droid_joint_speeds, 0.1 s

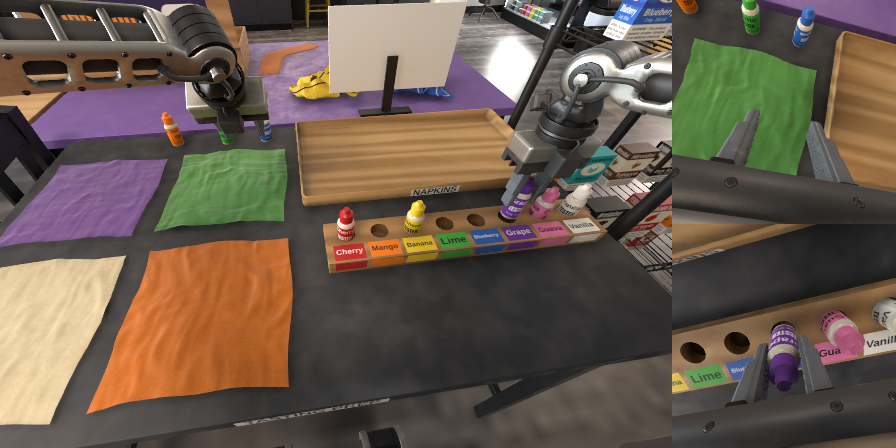R joints 101 67 -109 94 -86 82 -154, 447 -385 80, 0 0 -100, 0 -100 0, 29. L joints 104 21 -109 79 -107 61 -114, 626 92 147, 57 1 -82, 0 -100 -1, 51. Torso joints 355. Base. Head -8 48. Camera 118 -11 427, 66 -9 -74, -14 -99 0

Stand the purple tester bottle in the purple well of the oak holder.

[-0.04, 0.02, -0.01, 0.01, -0.02, -0.05, 0.00, 0.79, 0.00, 0.00, 0.00, 0.00, 0.00, 0.00, 0.00, 0.54, 0.000, 0.000, 0.000, 0.00, 0.00, 0.00]
